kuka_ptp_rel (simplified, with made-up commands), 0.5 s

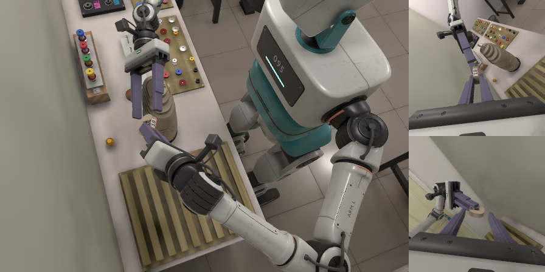R joints 108 59 -114 116 10 16 -51, 490 -27 372, 32 93 -17, 61 -34 -72, 69. L joints 83 45 -63 99 -65 61 93, 504 29 374, 14 -82 -55, -62 35 -70, 15. Torso joints 365. Base. Camera 553 338 1057, -23 -33 -92, -92 39 8

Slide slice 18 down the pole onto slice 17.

R: PTP_REL {A1 -2.71, A2 -5.18, A3 3.05, A4 -2.79, A5 0.95, A6 -3.13, A7 -0.08}
L: PTP_REL {A1 0.10, A2 -0.02, A3 -0.04, A4 0.17, A5 -0.10, A6 -0.05, A7 0.21}
L: GRIP(10.4)
